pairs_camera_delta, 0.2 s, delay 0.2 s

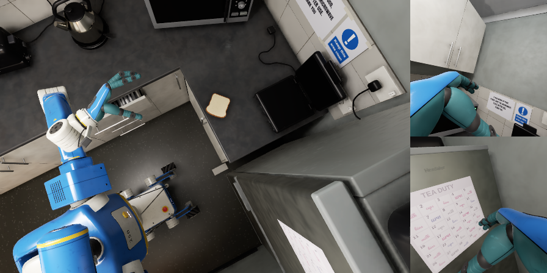R 119 449 613, 48 -67 57, 85 50 -13, 96, tips 15 -12 123, 21 106 124, 4 106 125. L -196 -115 736, 92 -8 39, -2 97 26, 96, tips 15 12 123, 21 -106 124, 4 -106 125. Base. Camera 1306, 0 -13 -99

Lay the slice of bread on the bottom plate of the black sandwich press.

R: position x=+0 y=+0 z=+0 rotation rx=+0.0 ry=+0.1 rz=+0.0 | L: position x=+32 y=-5 z=+76 rotation rx=+0.0 ry=-4.2 rz=+6.7 grip=-26 thumb thumb_x=+0 thumb_y=-18 thumb_z=+1 index index_x=+0 index_y=+18 index_z=+1 middle middle_x=+0 middle_y=+18 middle_z=+0 | base forward=+0 left=+0 turn_left=+0.0
